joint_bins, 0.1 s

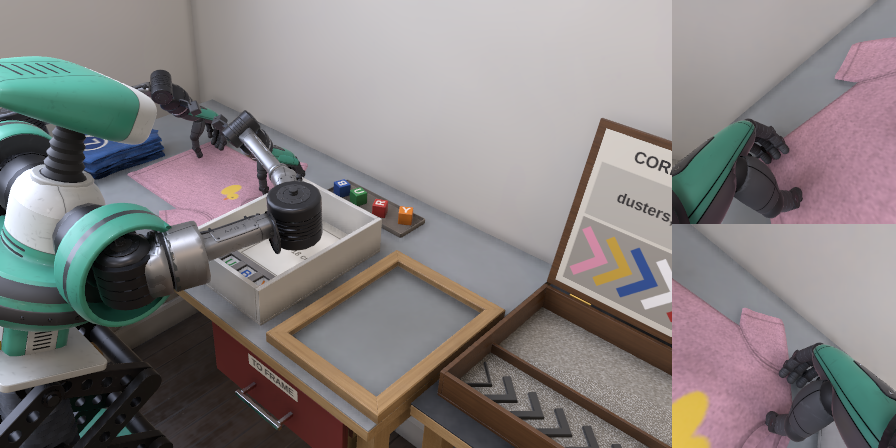R joints 113 21 -89 94 -123 80 -105, 617 30 15, 1 1 -100, 100 3 1, 47, tips 15 16 124, 21 78 125, 4 77 125, -12 78 122, -27 80 109. L joints 84 67 -55 109 61 -74 40, 614 292 15, 1 -1 -100, -100 -2 -1, 47, tips 15 -16 124, 21 -78 125, 4 -78 125, -12 -78 122, -27 -80 109. Torso joints 90. Base. Camera -276 -1080 873, 58 59 -56, 72 -69 2

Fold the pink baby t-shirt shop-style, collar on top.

128 128 128 128 128 128 128 124 128 128 128 128 128 128 128 128 128 128 128 128 128 128 128 128 128 128 128 128 128 128 125 128 128 129 128 128 128 128 128 128 128 128 128 128 128 128 128 128 128 128
